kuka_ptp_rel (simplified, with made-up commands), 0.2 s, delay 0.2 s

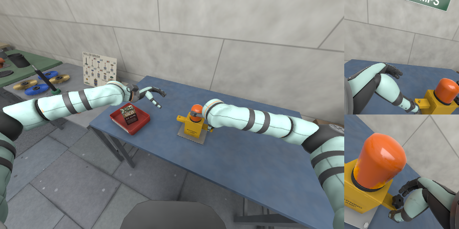R joints 66 51 -61 119 92 -137 158, 475 -175 950, 0 0 -100, 82 -57 0, 47, tips 12 10 104, 18 69 105, 4 69 105. L joints 71 63 -67 104 92 -25 73, 544 66 1045, -11 -81 -57, -99 14 0, 75, tips 13 5 105, 18 -82 105, 3 -83 105. Torso joints 264. Base. Camera 132 3 1390, 68 2 -73, 3 -100 0

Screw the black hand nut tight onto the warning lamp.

R: PTP_REL {A1 -4.44, A2 4.93, A3 7.45, A4 3.42, A5 -5.07, A6 6.54, A7 -5.82}
R: GRIP(47.4)
L: PTP_REL {A1 0.04, A2 -0.03, A3 -0.02, A4 0.05, A5 -0.19, A6 -0.03, A7 0.21}
L: GRIP(74.3)
